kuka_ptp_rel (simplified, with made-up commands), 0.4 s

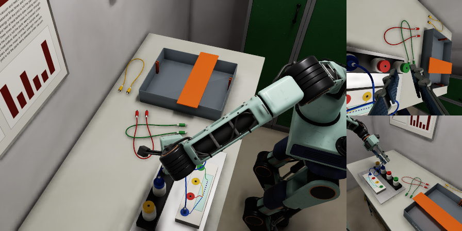R joints -73 51 -30 73 -18 80 26, 456 328 202, 31 -63 -71, 37 -61 70, 28. Torso joints 380. Base. Camera 219 967 1105, 22 -63 -74, -94 -33 0

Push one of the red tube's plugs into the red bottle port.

PTP_REL {A1 9.49, A2 -1.50, A3 3.04, A4 4.64, A5 -4.93, A6 -6.33, A7 -27.63}
